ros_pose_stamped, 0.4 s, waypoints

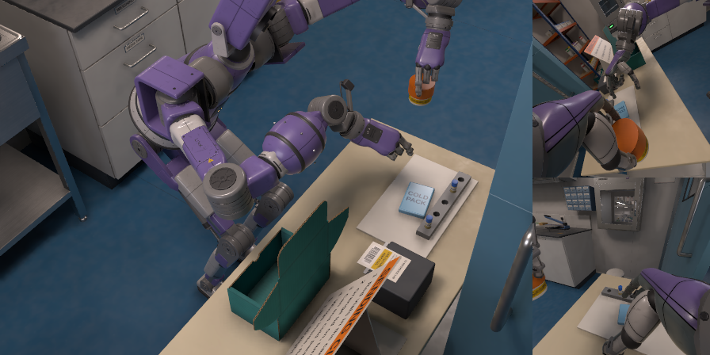R 543 58 137, 3 53 -85, 100 4 6, 53, tips 15 0 124, 15 93 125, 6 44 74, -10 40 66. L 521 238 199, 0 1 -100, -32 95 1, 37, tips 15 -11 124, 17 -81 126, 6 -45 63, -10 -43 56. Base. Camera 1036 -1003 1275, -44 52 -73, 80 60 -6
right_pose: {position: {x: 0.5433, y: 0.0583, z: 0.1367}, orientation: {x: -0.659, y: -0.699, z: -0.213, w: 0.179}}
right_gripper: {position: 0.0533}
right_thumb: {thumb_x: 0.0152, thumb_y: -0.0002, thumb_z: 0.1242}
right_index: {index_x: 0.0153, index_y: 0.0927, index_z: 0.1253}
right_middle: {middle_x: 0.0060, middle_y: 0.0435, middle_z: 0.0743}
right_ring: {ring_x: -0.0102, ring_y: 0.0403, ring_z: 0.0659}
left_pose: {position: {x: 0.5209, y: 0.2382, z: 0.1992}, orientation: {x: -0.161, y: 0.987, z: 0.005, w: 0.000}}
left_gripper: {position: 0.0369}
left_thumb: {thumb_x: 0.0152, thumb_y: -0.0112, thumb_z: 0.1244}
left_index: {index_x: 0.0167, index_y: -0.0814, index_z: 0.1256}
left_middle: {middle_x: 0.0062, middle_y: -0.0449, middle_z: 0.0629}
left_ring: {ring_x: -0.0099, ring_y: -0.0431, ring_z: 0.0557}
base: {forward: 0.0000, left: 0.0000, turn_left: 0.000}

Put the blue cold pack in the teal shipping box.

right_pose: {position: {x: 0.5873, y: 0.0484, z: 0.1101}, orientation: {x: -0.635, y: -0.772, z: -0.018, w: 0.019}}
right_gripper: {position: 0.0532}
right_thumb: {thumb_x: 0.0152, thumb_y: 0.0005, thumb_z: 0.1241}
right_index: {index_x: 0.0153, index_y: 0.0923, index_z: 0.1253}
right_middle: {middle_x: 0.0060, middle_y: 0.0438, middle_z: 0.0748}
right_ring: {ring_x: -0.0102, ring_y: 0.0405, ring_z: 0.0659}
left_pose: {position: {x: 0.5218, y: 0.2483, z: 0.2004}, orientation: {x: -0.544, y: 0.839, z: 0.003, w: -0.002}}
left_gripper: {position: 0.0215}
left_thumb: {thumb_x: 0.0178, thumb_y: -0.0461, thumb_z: 0.1165}
left_index: {index_x: 0.0187, index_y: -0.0484, index_z: 0.1175}
left_middle: {middle_x: 0.0062, middle_y: -0.0450, middle_z: 0.0629}
left_ring: {ring_x: -0.0099, ring_y: -0.0432, ring_z: 0.0557}
base: {forward: -0.0002, left: 0.0000, turn_left: 0.000}
